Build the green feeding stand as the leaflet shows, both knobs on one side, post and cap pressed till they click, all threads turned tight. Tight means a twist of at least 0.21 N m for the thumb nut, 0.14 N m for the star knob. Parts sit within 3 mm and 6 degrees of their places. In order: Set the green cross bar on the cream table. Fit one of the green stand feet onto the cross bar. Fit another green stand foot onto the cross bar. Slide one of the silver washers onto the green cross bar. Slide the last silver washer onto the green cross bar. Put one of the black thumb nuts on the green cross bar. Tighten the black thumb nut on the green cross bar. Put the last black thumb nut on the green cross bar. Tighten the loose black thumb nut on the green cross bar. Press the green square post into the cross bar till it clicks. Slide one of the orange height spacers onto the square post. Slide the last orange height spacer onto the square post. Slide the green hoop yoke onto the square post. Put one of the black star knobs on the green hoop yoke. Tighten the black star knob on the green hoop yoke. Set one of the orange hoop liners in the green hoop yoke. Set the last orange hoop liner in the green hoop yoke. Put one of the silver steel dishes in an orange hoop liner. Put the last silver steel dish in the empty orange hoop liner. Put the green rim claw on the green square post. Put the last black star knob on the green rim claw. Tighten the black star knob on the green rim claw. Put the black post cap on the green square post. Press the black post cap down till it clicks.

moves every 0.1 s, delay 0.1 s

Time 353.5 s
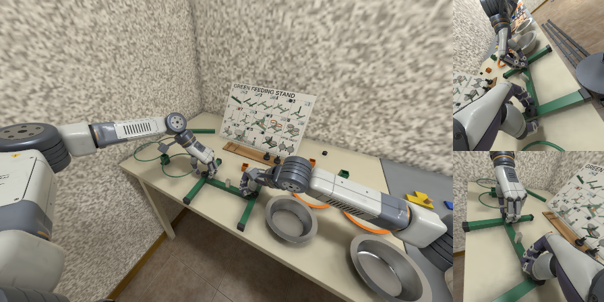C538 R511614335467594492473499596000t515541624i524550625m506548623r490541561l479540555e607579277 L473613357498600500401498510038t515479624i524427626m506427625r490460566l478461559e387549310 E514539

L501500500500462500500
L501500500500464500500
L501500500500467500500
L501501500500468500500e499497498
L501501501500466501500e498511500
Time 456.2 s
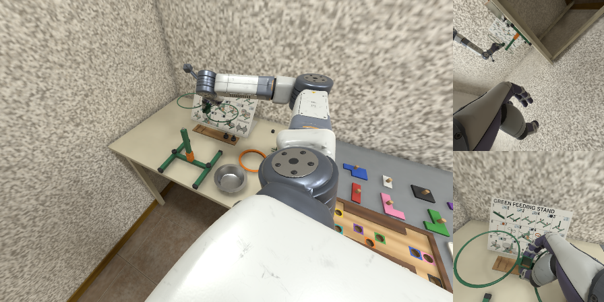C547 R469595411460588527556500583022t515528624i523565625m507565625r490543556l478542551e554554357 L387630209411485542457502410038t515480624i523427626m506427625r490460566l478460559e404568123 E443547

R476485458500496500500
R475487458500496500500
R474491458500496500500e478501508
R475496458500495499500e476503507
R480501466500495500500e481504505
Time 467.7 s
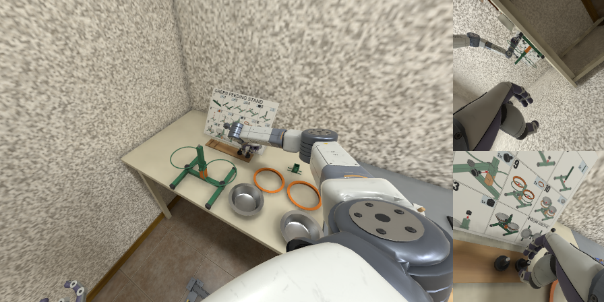C543 R526652407501600500579500561030t515524624i524570626m507569625r490540566l479539560e565579338 L389631257438485577422502437038t515480624i523427626m506427625r490460566l478460559e367569172 E469544

hold
R500500500
Rt500506500i500493500m500495500
hold
Rt500505500i500493500m500494500
Rt500504500i500493500m500494500
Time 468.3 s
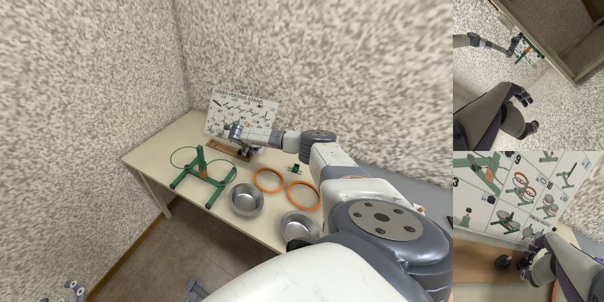C543 R525653407500600500579500561020t515529624i524563626m507565625r490540566l479539560e564579338 L389631257438485577422502437038t515480624i523427626m506427625r490460566l478460559e367569172 E469544

Rt500504500i500493500m500494500
Rt500505500i500493500m500500499
Rt499500500i500493499
Rt500504499i499497499m500496499
Rt501508497i499496498m499494499r500500498l500500499
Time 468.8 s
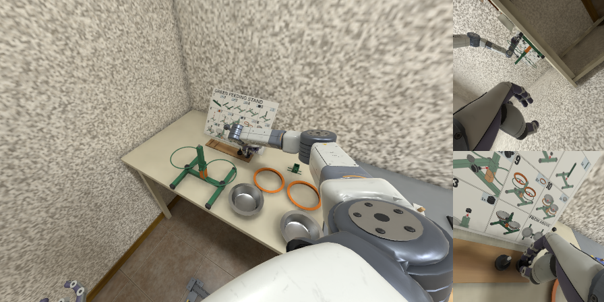C543 R526653407501600500579500561013t515531625i524555626m507562625r490540566l479539560e565579338 L389631257438485577422502437038t515480624i523427626m506427625r490460566l478460559e367569172 E469544

Rr500500497l501500497
Rt501508498i499495498m500497499
R500500500r500500497l501500497
R500498500l500501498
R500490500r500501498
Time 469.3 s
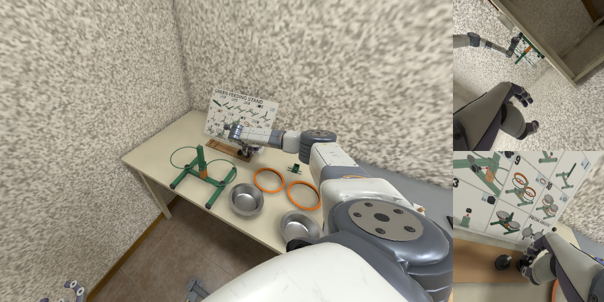C543 R525652407501600500579500561007t515534624i524556626m506556624r490540562l479539556e565579338 L389631257438485577422502437038t515480624i523427626m506427625r490460566l478460559e367569172 E469544

R500482501t501507498m500497499r500501498l500501499
R500478500t501509498i499495499l500501498
R500479500t501510497i499495498m499496499r499501498
R500487500t502511497i498494498r499501498l500501498
Rt502511497i498494498m499495498r500501498l500501498
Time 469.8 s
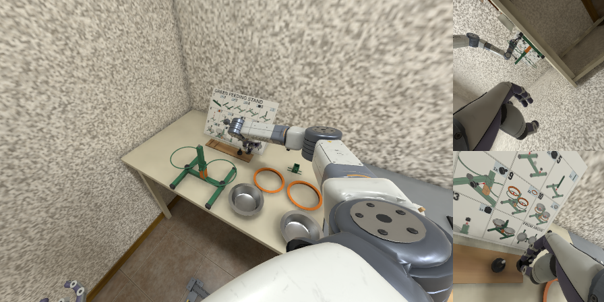C543 R525643407500600500579500561006t514535624i524554625m506556625r490542559l479541553e567575339 L389631257438485577422502437038t515480624i523427626m506427625r490460566l478460559e367569172 E469544

hold
Rr500501498
hold
hold
R500496499498500503500 L501497501501504500500t500505500i500495500m500495500
R498491498495499506500 L502493503501508500500
